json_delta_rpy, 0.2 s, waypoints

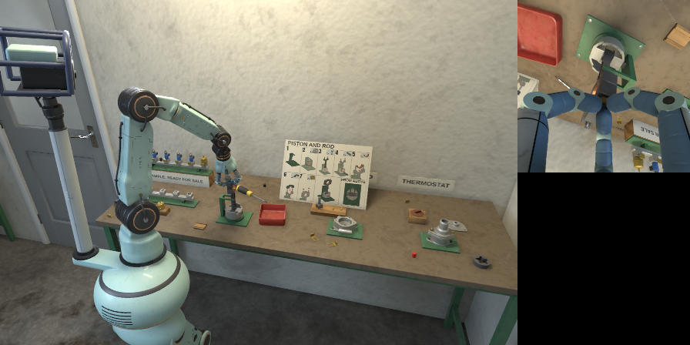R 362 -200 207, 24 -1 -97, 10 99 1, 8, tips 0 -11 132, 11 6 132, -10 6 133. Base. Camera -882 -703 996, 84 25 -49, 27 -96 -3

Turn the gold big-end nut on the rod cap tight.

{"arm": {"position": {"x": 0.0, "y": -0.1, "z": -1.1}, "rotation": {"roll": 5.9, "pitch": 1.3, "yaw": -25.4}, "grip": 0.00, "thumb": {"thumb_x": 0.0, "thumb_y": 6.8, "thumb_z": -4.8}, "index": {"index_x": -10.0, "index_y": -5.5, "index_z": -7.6}, "middle": {"middle_x": 10.4, "middle_y": -6.1, "middle_z": -8.7}}, "base": {"forward": 0.1, "left": 0.0, "turn_left": 0.0}}
